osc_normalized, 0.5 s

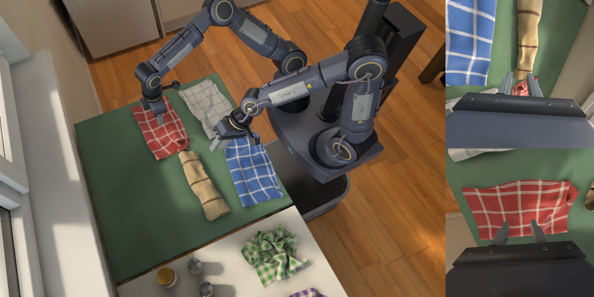R 601 -244 870, 8 0 -100, -3 100 0, 46. L 465 7 924, 55 -3 -84, 84 3 55, 31. Base. Camera 651 490 1867, -19 -44 -88, -90 44 -3

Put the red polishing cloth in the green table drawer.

[0.014, 0.012, -0.018, 0.010, 0.005, -0.032, 0.16, -0.009, 0.019, -0.003, 0.050, -0.036, -0.070, 0.45, 0.000, 0.000, 0.000]
